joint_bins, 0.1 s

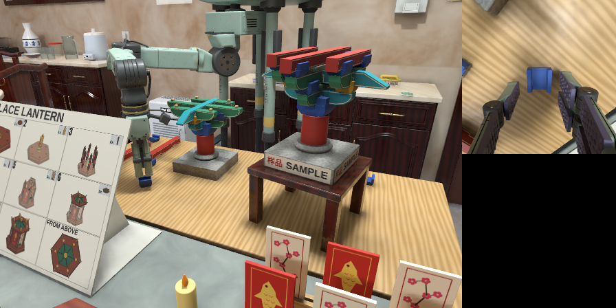R joints 22 96 -91 94 -84 89 -84, 720 223 59, 0 -1 -100, 42 91 -1, 47. Torso joints 615. Base. Camera 1069 962 421, -62 -68 -39, -73 68 -2

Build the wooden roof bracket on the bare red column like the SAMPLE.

128 126 126 128 126 126 128 100 128 128 128 128
